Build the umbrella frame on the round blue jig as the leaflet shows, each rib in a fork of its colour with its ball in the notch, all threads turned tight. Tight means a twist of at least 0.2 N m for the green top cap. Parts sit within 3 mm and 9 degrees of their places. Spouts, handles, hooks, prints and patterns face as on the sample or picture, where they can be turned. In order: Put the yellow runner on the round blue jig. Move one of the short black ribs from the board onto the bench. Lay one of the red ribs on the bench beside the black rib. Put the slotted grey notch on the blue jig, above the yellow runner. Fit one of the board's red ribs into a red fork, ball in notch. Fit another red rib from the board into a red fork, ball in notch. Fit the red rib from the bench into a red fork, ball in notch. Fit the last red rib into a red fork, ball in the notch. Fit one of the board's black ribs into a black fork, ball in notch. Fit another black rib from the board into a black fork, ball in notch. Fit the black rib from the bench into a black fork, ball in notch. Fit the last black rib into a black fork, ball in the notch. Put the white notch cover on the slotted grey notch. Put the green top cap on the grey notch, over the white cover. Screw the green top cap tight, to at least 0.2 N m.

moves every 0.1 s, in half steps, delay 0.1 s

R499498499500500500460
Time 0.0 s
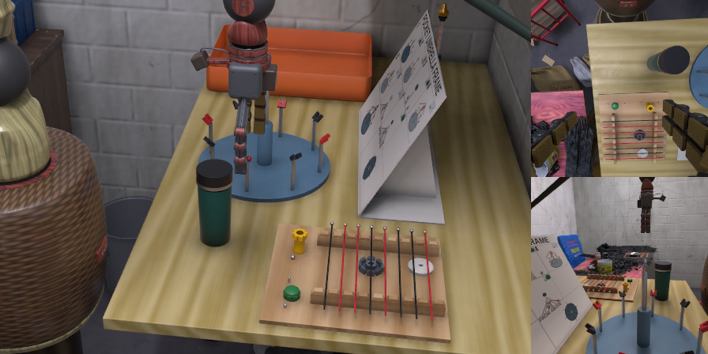C531 R497667547499600500512500599132e412538565

R506510508500498500460
R518532521500498500460
R533554532500496500500
R541568541501492499500
R541576544501488499460
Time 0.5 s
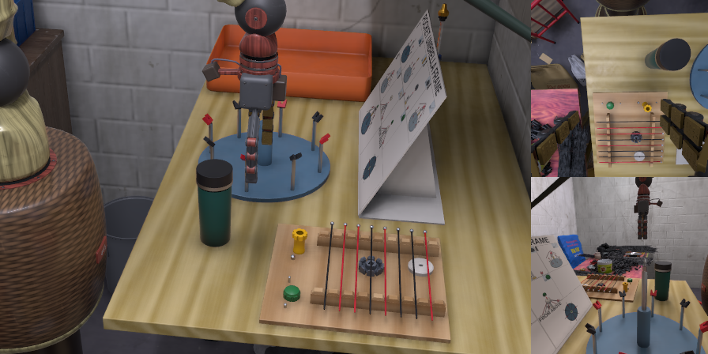C531 R503678553499600500509500600120e423542566

R541578544500488497460
R540578542500488497460
R538578541501486496460
R538578541501486496460
R537580539501488499461
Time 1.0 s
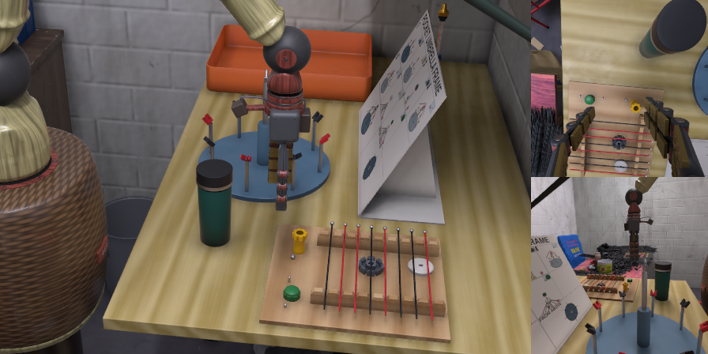C531 R515700565499600499497500600074e442554569

R537578537501490499500
R534574534500492497500
R527560527500494497500
R517542520
R509522511503498497500
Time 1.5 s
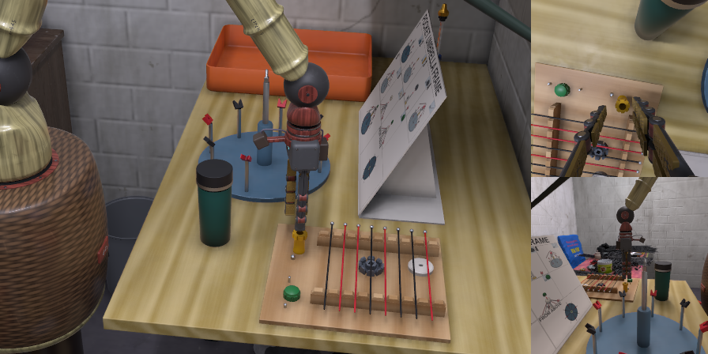C531 R523718573499600499490501600044e457566573

R503506503
hold
hold
hold
R499498499
hold
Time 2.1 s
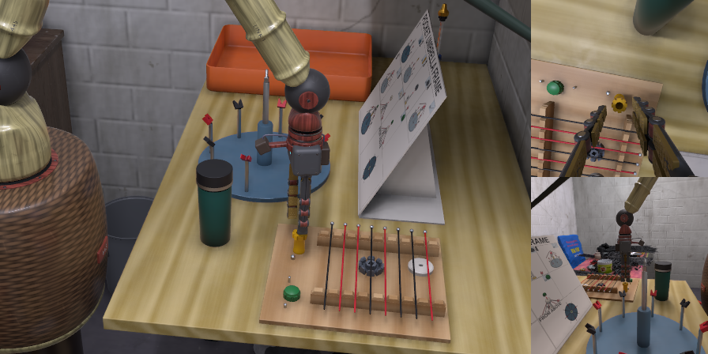C531 R524719574500600500490500599044e457567573

R496496496
R496494496
hold
hold
R499500499
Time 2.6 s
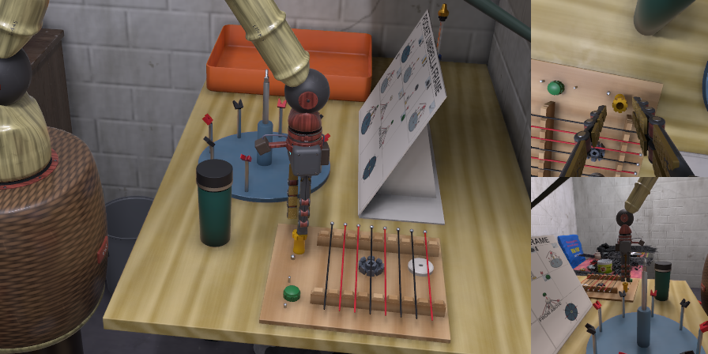C531 R523719574500600500490500599044e457567573

R499514499
R499528501
R497534500
R499528499
R497516497
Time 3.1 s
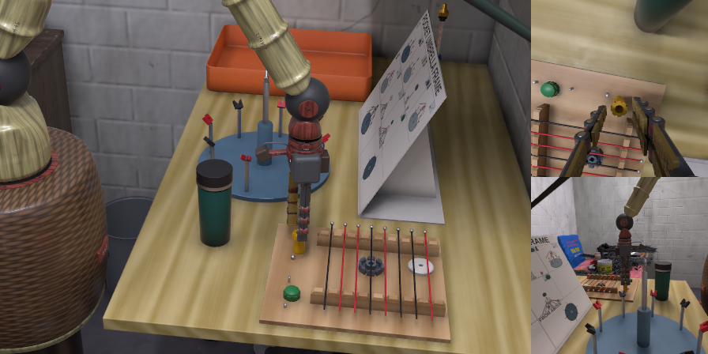C531 R524725574500600500490500599044e461572573

hold
hold
R499496499500500500479
R499496499
hold
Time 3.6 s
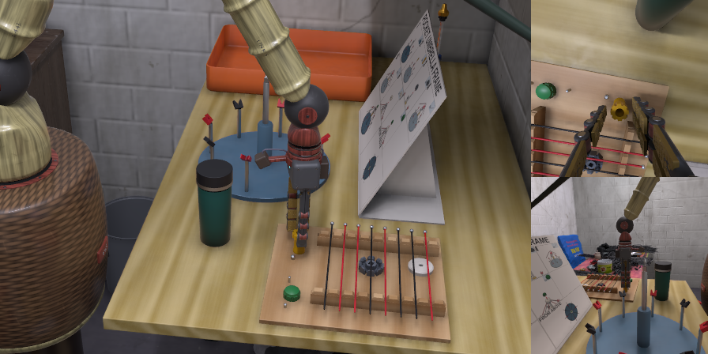C531 R524727574500600500490500599044e461572573

hold
hold
hold
hold
hold
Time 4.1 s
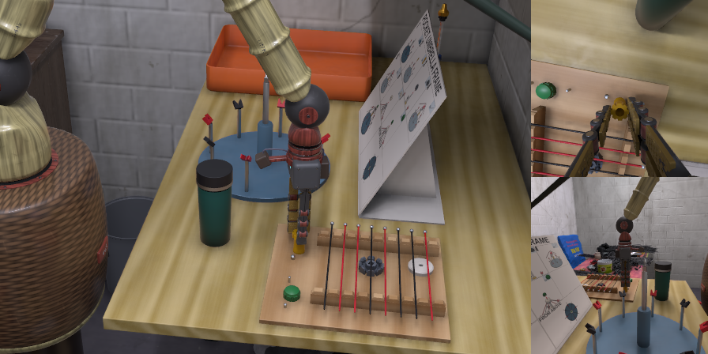C531 R524727574500600500490500599028e461572573

hold
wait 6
R496496499
hold
hold
R499496499
